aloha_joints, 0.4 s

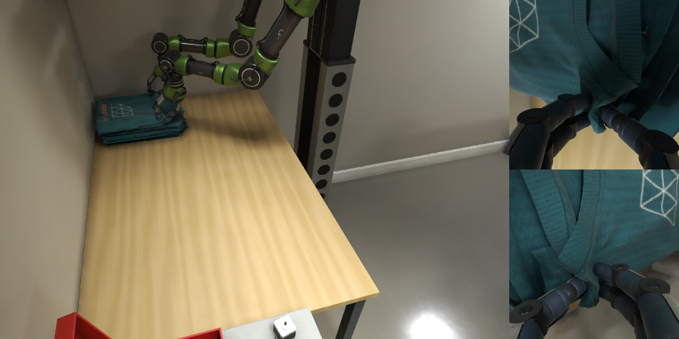R joints 9 11 87 -1 -104 -9, 598 -293 917, 57 0 -82, 82 0 57, 2, tips 0 -12 146, 12 7 147, -12 6 148. L joints -35 22 72 3 -99 36, 574 -78 919, 56 0 -83, -83 0 -56, 5, tips 0 13 147, 12 -9 148, -12 -8 148. Torso joints 749. Base. Camera 573 1290 1716, -22 -74 -64, -96 28 1
[-0.611, 0.381, 1.265, 0.059, -1.729, 0.622, 0.04, 0.000, 0.013, 0.147, 0.012, -0.009, 0.148, -0.012, -0.008, 0.148, 0.156, 0.191, 1.526, -0.018, -1.809, -0.157, 0.02, 0.000, -0.012, 0.146, 0.012, 0.007, 0.147, -0.012, 0.006, 0.148, 0.749, 0.000, 0.000, 0.000]

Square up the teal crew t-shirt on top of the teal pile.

[-0.610, 0.384, 1.261, 0.063, -1.740, 0.622, 0.00, 0.000, 0.002, 0.142, 0.012, 0.000, 0.144, -0.012, 0.004, 0.144, 0.156, 0.197, 1.521, -0.019, -1.825, -0.157, 0.00, 0.000, 0.003, 0.140, 0.012, -0.005, 0.142, -0.012, -0.008, 0.142, 0.749, 0.000, 0.000, 0.000]
